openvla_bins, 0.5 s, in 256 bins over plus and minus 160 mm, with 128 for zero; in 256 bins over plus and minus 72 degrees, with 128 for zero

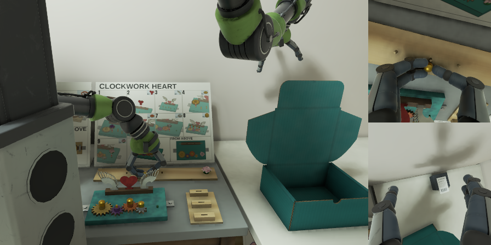R 352 -224 1011, 32 61 73, 94 -30 -16, 126, tips 0 -75 146, 12 74 147, -12 74 147. L -123 171 873, -3 94 34, 98 -5 21, 7, tips 0 13 129, 12 -11 131, -12 -11 130. Base. Camera 463, 3 -94 -33

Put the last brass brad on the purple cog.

128 128 128 128 128 128 255 128 128 128 128 128 128 128 128 128 128 111 121 128 130 129 0 128 128 128 128 128 128 128 128 128 128 128 128
